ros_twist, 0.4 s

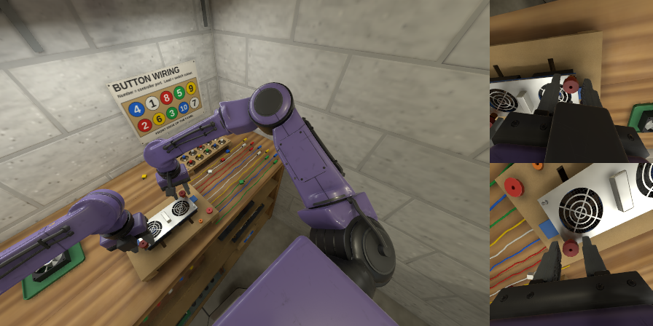R 534 -83 99, 0 0 -100, 17 99 0, 36. L 439 86 97, 0 0 -100, 17 99 0, 36. Base. Camera 112 -50 629, 53 -44 -72, -63 -77 0

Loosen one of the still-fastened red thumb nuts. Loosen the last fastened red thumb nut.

right_twist: {linear: {x: -0.001, y: -0.001, z: 0.000}, angular: {x: 0.00, y: 0.00, z: -0.01}}
right_gripper: {position: 0.000}
left_twist: {linear: {x: -0.002, y: -0.001, z: -0.001}, angular: {x: 0.00, y: 0.00, z: -0.02}}
left_gripper: {position: 0.000}
cmd_vel: {linear: {x: 0.000, y: 0.000}, angular: {z: 0.000}}
